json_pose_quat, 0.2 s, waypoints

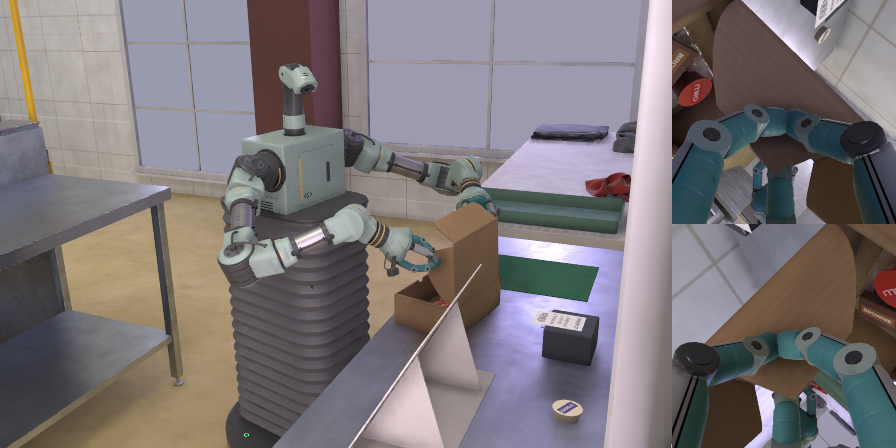R 596 -130 202, 55 67 -51, -84 41 -36, 4, tips 0 -10 145, 6 -2 144, -11 9 148. L 588 123 203, 58 -64 -51, 81 45 37, 3, tips 0 7 146, 6 0 145, -11 -10 148. Base. Camera 1459 -1512 846, -61 72 -32, 77 64 -3
{"right": {"position": [0.596, -0.130, 0.202], "rotation": [0.485, -0.530, 0.687, 0.110], "gripper": 0.004, "thumb": [0.000, -0.010, 0.145], "index": [0.006, -0.002, 0.144], "middle": [-0.011, 0.009, 0.148]}, "left": {"position": [0.588, 0.123, 0.203], "rotation": [0.487, 0.515, 0.699, -0.097], "gripper": 0.003, "thumb": [0.000, 0.007, 0.146], "index": [0.006, 0.000, 0.145], "middle": [-0.011, -0.010, 0.148]}, "base": [0.000, 0.000, 0.000]}

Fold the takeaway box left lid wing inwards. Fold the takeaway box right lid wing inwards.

{"right": {"position": [0.579, -0.115, 0.186], "rotation": [0.467, -0.470, 0.733, 0.153], "gripper": 0.007, "thumb": [0.000, 0.005, 0.137], "index": [-0.014, -0.008, 0.131], "middle": [0.010, -0.006, 0.132]}, "left": {"position": [0.574, 0.109, 0.188], "rotation": [0.474, 0.452, 0.742, -0.141], "gripper": 0.010, "thumb": [0.000, -0.010, 0.136], "index": [-0.014, 0.008, 0.131], "middle": [0.012, 0.007, 0.131]}}
